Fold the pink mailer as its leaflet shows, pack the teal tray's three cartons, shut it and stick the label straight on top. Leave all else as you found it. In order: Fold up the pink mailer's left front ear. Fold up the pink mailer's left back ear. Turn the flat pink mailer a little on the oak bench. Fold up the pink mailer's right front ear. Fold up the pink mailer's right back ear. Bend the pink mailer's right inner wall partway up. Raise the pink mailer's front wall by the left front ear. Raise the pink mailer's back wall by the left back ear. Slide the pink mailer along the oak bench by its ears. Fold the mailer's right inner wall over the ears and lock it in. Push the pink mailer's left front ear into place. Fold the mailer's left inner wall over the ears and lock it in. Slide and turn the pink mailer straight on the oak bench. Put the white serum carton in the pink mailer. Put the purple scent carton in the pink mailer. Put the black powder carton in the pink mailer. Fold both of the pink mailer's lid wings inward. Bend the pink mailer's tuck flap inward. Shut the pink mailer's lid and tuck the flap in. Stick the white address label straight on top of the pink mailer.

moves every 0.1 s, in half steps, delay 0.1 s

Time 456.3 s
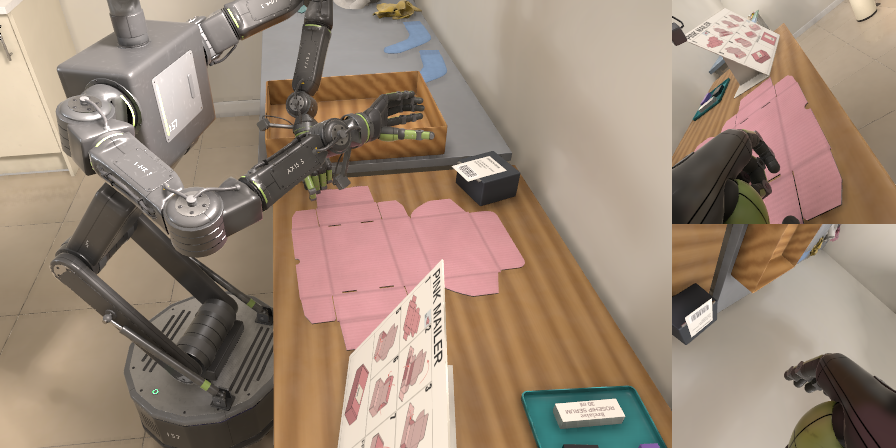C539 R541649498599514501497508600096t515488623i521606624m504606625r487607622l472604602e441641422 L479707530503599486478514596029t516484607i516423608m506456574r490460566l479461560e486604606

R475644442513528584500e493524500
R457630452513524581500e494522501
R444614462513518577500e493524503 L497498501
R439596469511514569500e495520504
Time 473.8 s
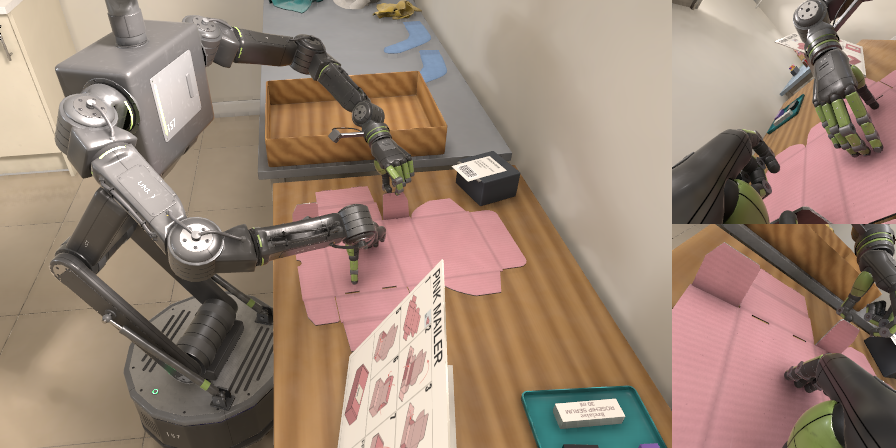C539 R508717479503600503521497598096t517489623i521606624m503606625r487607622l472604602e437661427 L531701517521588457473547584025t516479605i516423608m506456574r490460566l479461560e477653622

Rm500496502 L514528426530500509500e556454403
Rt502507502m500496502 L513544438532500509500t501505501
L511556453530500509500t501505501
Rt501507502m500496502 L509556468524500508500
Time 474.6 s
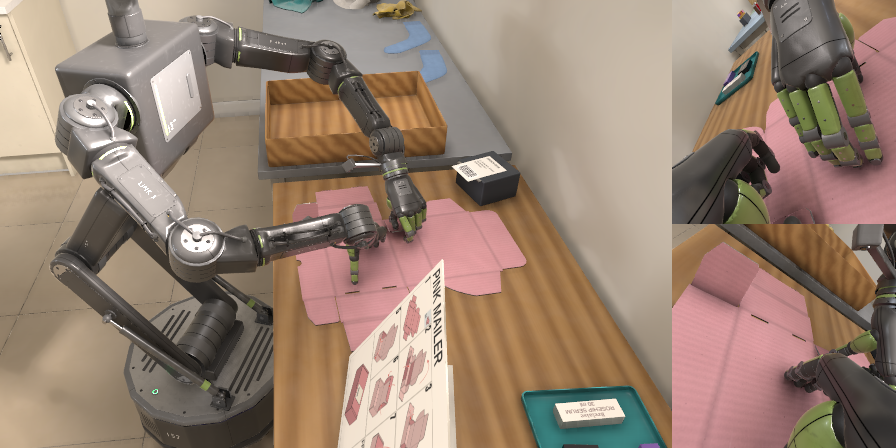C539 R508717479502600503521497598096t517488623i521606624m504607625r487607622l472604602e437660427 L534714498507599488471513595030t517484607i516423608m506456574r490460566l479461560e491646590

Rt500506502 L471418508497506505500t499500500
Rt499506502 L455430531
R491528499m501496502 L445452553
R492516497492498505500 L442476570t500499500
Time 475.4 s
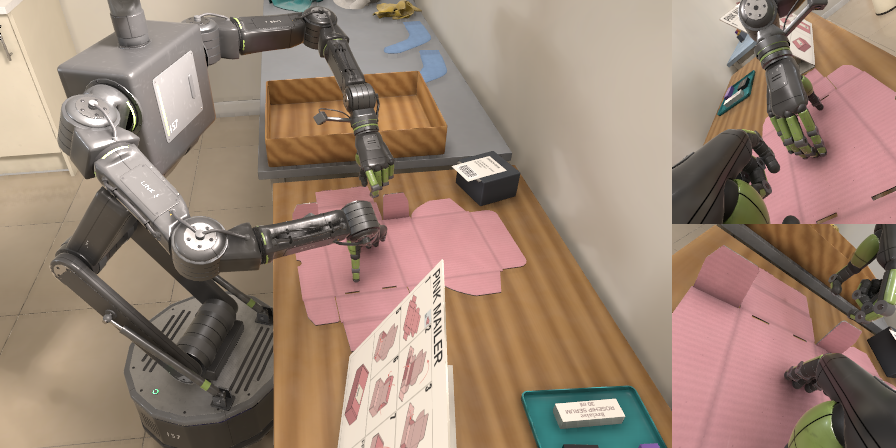C539 R508715479500600501519499598095t516494625i521606624m504603627r487607622l472604602e437659427 L514696519504599486474514596029t516483607i516423608m506456574r490460566l479461560e485633616

Rt499494499m500503499 L460500548
Rm500503499 L480498525
Rt500498499
L497500498
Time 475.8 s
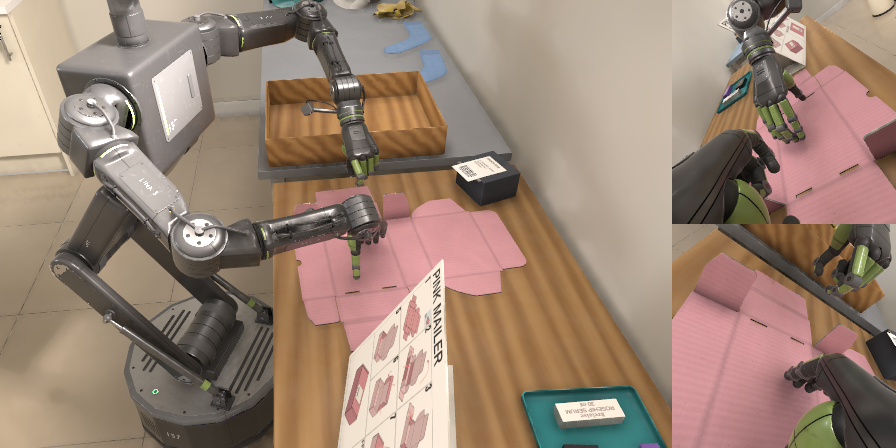C539 R508713479500600500519500598096t515489623i521606624m504605626r487607622l472604602e438658427 L508696528504599486474514596029t516483607i516423608m506456574r490460566l479461560e478632627

hold
R496498502503500499500t500510501i500495501m500496499r500495500l500497502 L496500502
R494498513511500497500 L491504525501498498500
R492498524521500497500t500509501i500493501m500496500r500495500l500497502 L484512549503494499500
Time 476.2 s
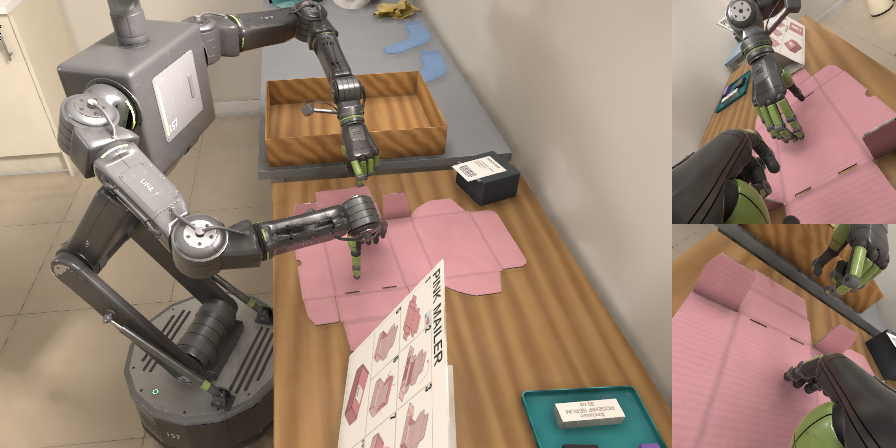C539 R508713479500600502518498598093t515494624i521602625m504603625r488604622l472603603e438658427 L507697529503599487474514596029t516483607i516423608m506456574r490460566l479461560e478632627

R490498527527502495500t500507500i500495500m500494500r500495500l500496502 L477520573503492502500
R490498527527502495500t500506500i500495500r500495500 L473526584503492502500
R494498517517500496500t500507500i500496500m500495500r500495500l500497501 L475546574502494501500
Rt500507500i500495500m499495500r500495500 L482562555498494499500
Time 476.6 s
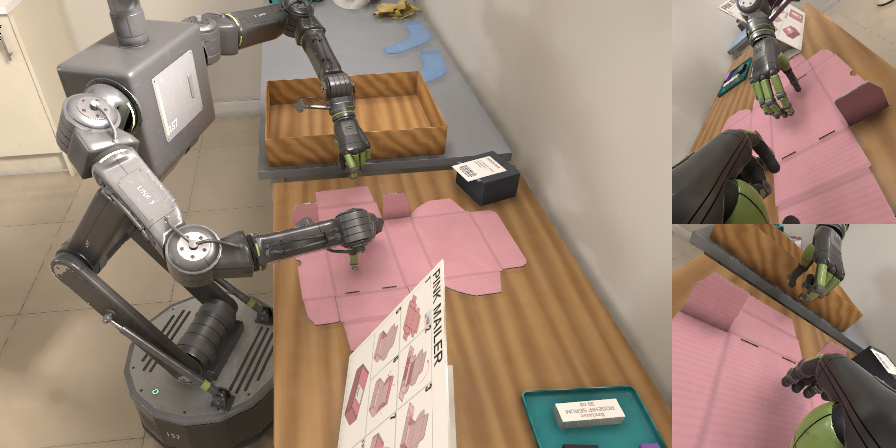C539 R507713485504598519519480596077t515503624i521595625m505597625r488597622l472598605e434663427 L503702545504599489469512594029t516483607i516423608m506456574r490460566l479461560e469633638

Rt500508500i500495500m499495500r500495500l501500500 L491564530
Rt500506500i500496500m500495500r500495500l501491503 L496552507497500498500e505510496
Rt500505500i500495500m500495500r500495500l500485504 L498530496e510506492
Rm500495500r500495500
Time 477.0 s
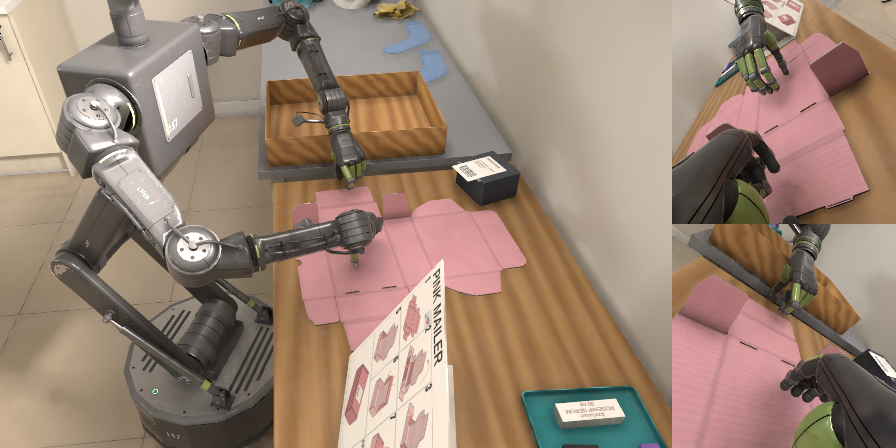C539 R507713486504598520519479596063t515512624i521589625m504591625r488591622l473592608e434664427 L501715551505599487468514594029t516483607i516423608m506456574r490460566l479461560e465636641

Rt500503500i500496500m500495500r500495500l500493501
Rt500503500i500495500m500495500r500495500l500496500 L497496501
Rm500495500r500495500l500496500
Rt500503500i500495500m500495500r500495500l500496500
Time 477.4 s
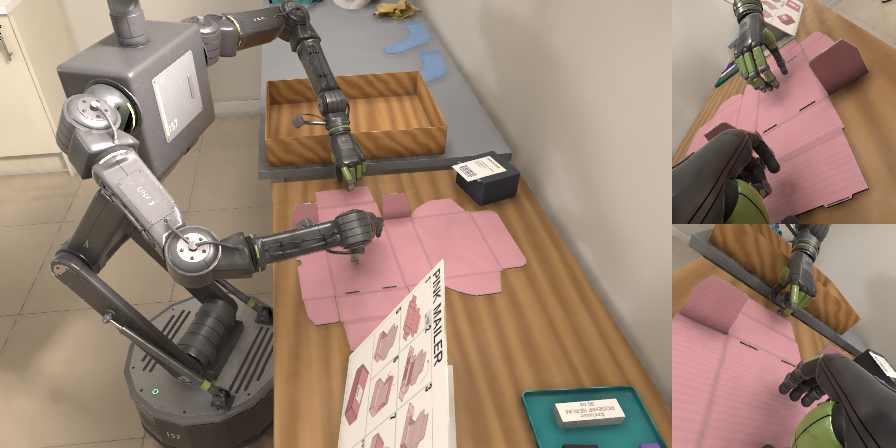C539 R507713486504598520519479596053t515515624i521583625m504584625r488585622l472581610e434664427 L501716551505599487468514594029t516483607i516423608m506456574r490460566l479461560e465636641

Rt500503500i500495500m500495500r500495500l500496500
Rt500503500i500495500m500495500r500495500l500496500
Rt500503500i500495500m500495500r500495500l500496500
Rt500503500i500495500m500495500r500495500l500496500
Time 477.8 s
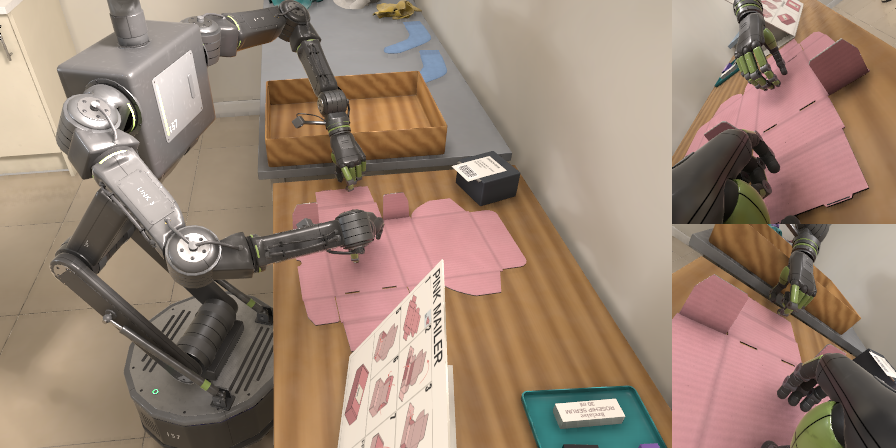C539 R507713486504598520519480596044t515519624i521577626m504578625r488578622l472575609e434664427 L501716551505599487468514594029t516483607i516423608m506456574r490460566l479461560e465636641

Rt500503500i500495500m500495500r500495500l500496500
Rt500498500i500495500m500495500r500495500l500495500
Ri500495500m500495500r500495500l500495500
Ri500494500m500495500r500495500l501494500
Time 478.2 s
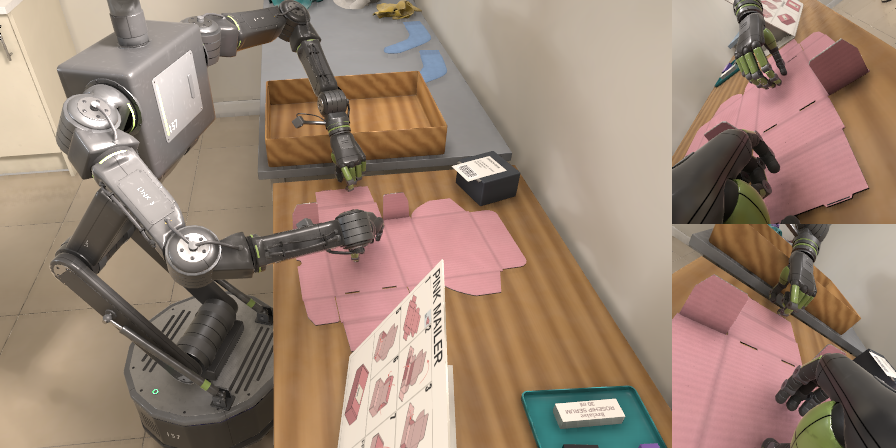C539 R507713486504598520519480596036t515520624i521571626m504572625r488572622l472570610e434664427 L501716551505599487468514594029t516483607i516423608m506456574r490460566l479461560e465636641

Ri500494500m500495500r500495500l501494500
Ri500494500m500495500r500495500l500494500
Ri500494500m500495500r500495500l500494500
Ri500494500m500495500r500495500l500494500
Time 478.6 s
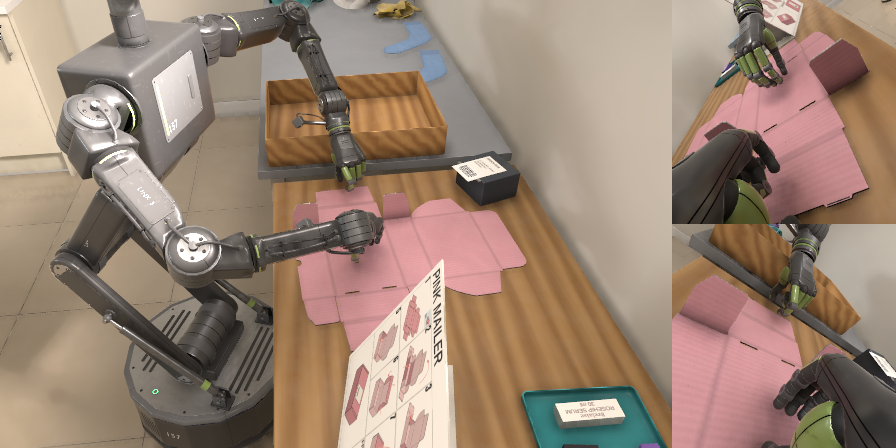C539 R507713486504598520519480596031t515518624i521564626m504565625r488565622l472562610e434664427 L501716551505599487468514594029t516483607i516423608m506456574r490460566l479461560e465636641

Ri500494500m500495500r500495500l500494500
Ri500494500m500495500r500495500l500494500
Ri500494500m500495500r500495500
Ri500494500m500495500r500495500
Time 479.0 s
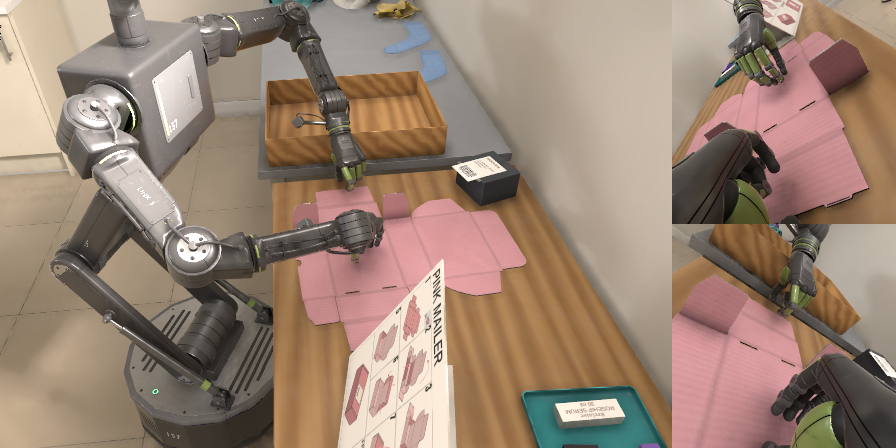C539 R507713486504598520519480596024t515518624i521556626m504559625r488559622l472555610e434664427 L501716551505599487468514594029t516483607i516423608m506456574r490460566l479461560e465636641

Ri500495499m500495500r500495500
Rm500495500r500495500
Rt500508500i500497499m500499500r500496500
R497500498t501521496i499492497m500497498
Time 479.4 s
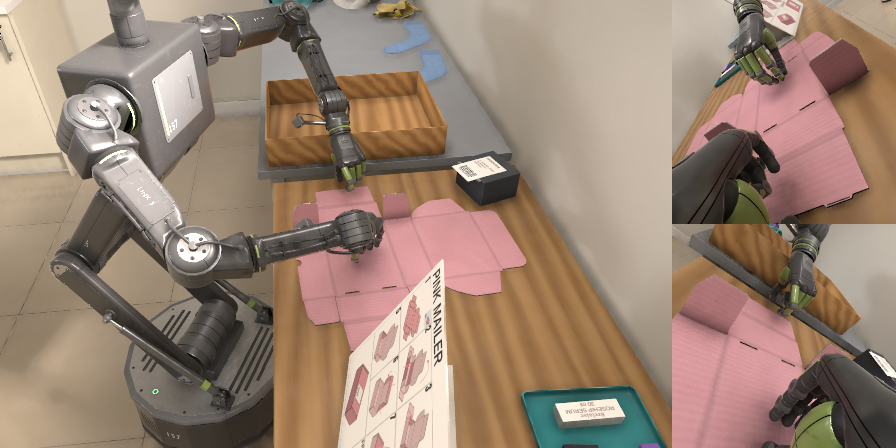C539 R507713486504598520519480596018t515518624i521550625m504553625r488553622l472553610e434664427 L501716551505599487468514594029t516483607i516423608m506456574r490460566l479461560e465636641

R498508499t500510500i500500501m500498500
R498518499t500506501e502502504
R497522501t500502502
R498520499t500505500
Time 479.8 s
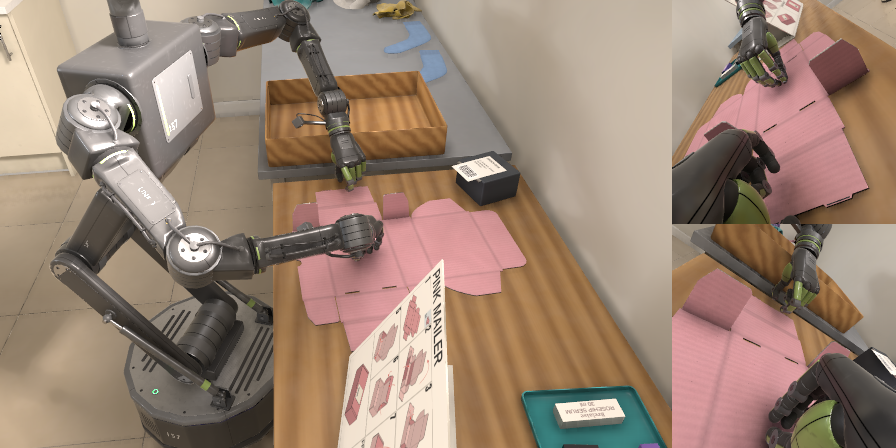C539 R507715486504598520519479596003t516532624i521550625m504551625r488551622l472553610e434665428 L501716551505599487468514594029t516483607i516423608m506456574r490460566l479461560e465636641

R496530500t499506500
R496538502t499505500
R496538507
R495538508t498502501
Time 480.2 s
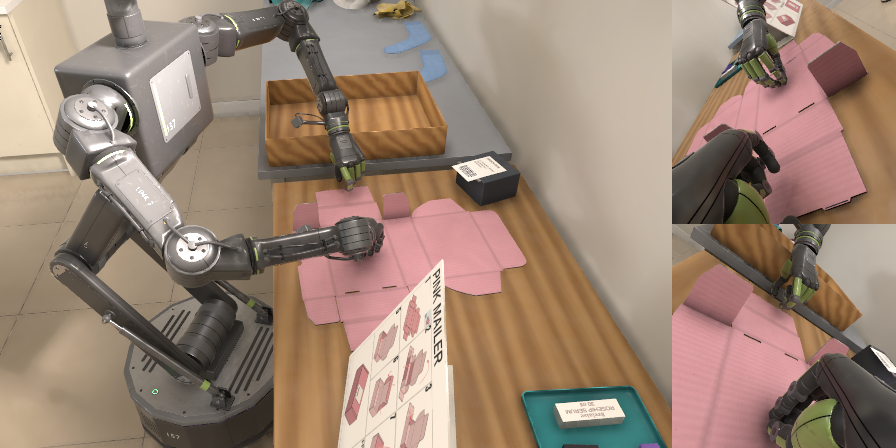C539 R507716484505598520519479596000t517540623i521552626m504551625r488551622l472553610e434665428 L501715550505599487468514594029t516483607i516423608m506456574r490460566l479461560e465636640

Rt498500502
Rt498499502
Rt498499500i500494498m500498499
Rt500513494i499486495m500495498
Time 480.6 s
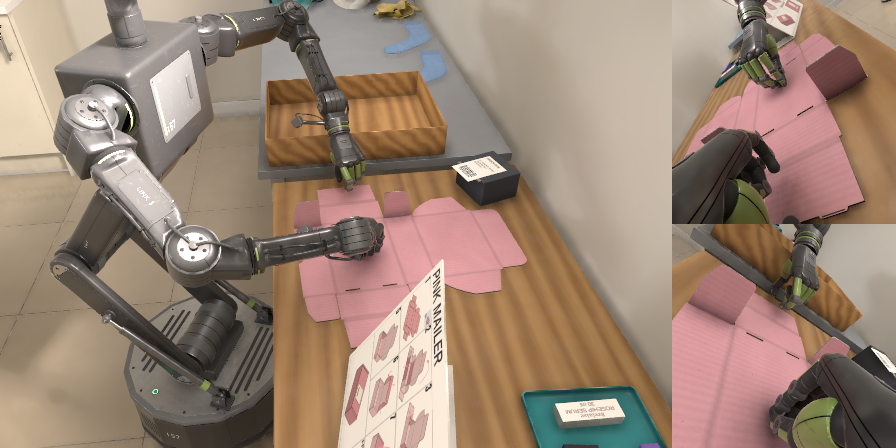C539 R507716485505598520519479596000t517545624i521555627m504551625r488551622l472553610e435665428 L501715550505599487468514594029t516483607i516423608m506456574r490460566l479461560e465636640

Rt503528484i498478490m501491495 L504502500
Rt504533479i497474487m501490494 L506502502
Rt505532480
hold
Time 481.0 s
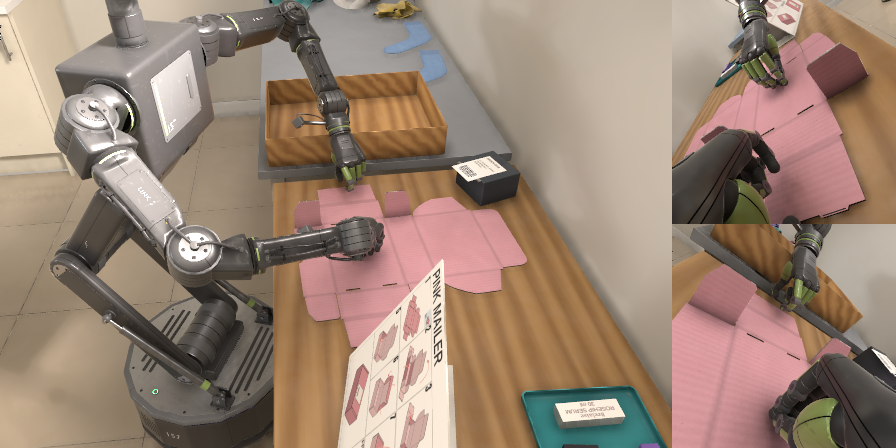C539 R507717486505598521519478596000t514548621i521551626m504547623r488551622l472553610e435665429 L501716551505599487467514594029t516483607i516423608m506456574r490460566l479461560e465636640

Rt506531481m502493496
hold
R495532492i497477488 L500500496
R496532481 L501500491
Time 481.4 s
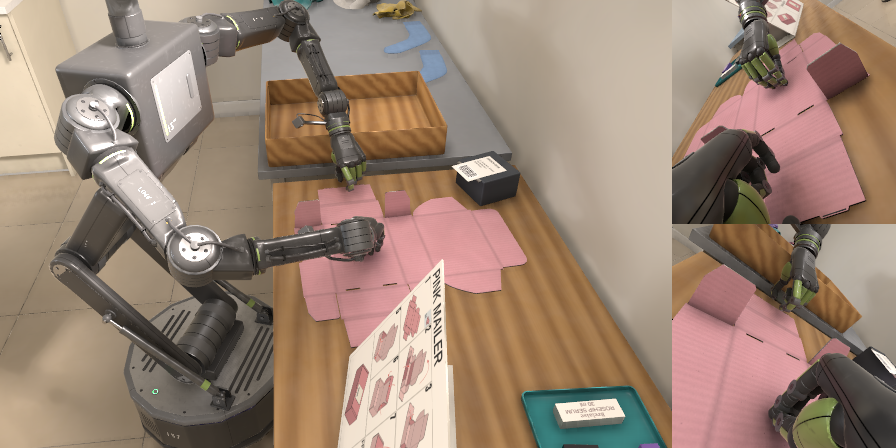C539 R508717486505597522519478596000t516548622i522552626m507547624r488551622l472553610e435666429 L502716551505599487468514594029t516483607i516423608m506456574r490460566l479461560e465636640

R497532475 L503500492
R496532476t503527482i497476488m497492496 L502498494
Rt501519488i497480491m497494498 L500498496
Rt500511493i498484494m498497499
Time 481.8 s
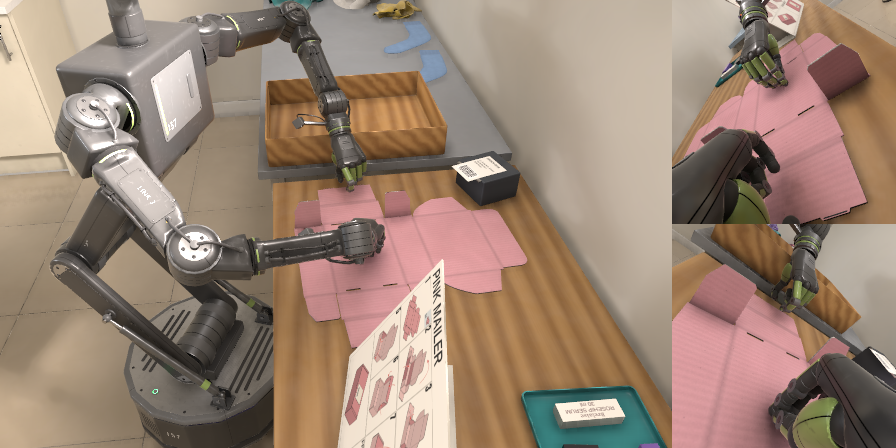C539 R507717484504597522518477596000t516550621i522555627m505548623r488551622l472553610e435666429 L502716550505599487468514593029t516483607i516423608m506456574r490460566l479461560e466637640

Rt501502498i500489497m500500501
Rt500494501i501494499m499502502
Rt499493501i499495498m499503502
L499500497
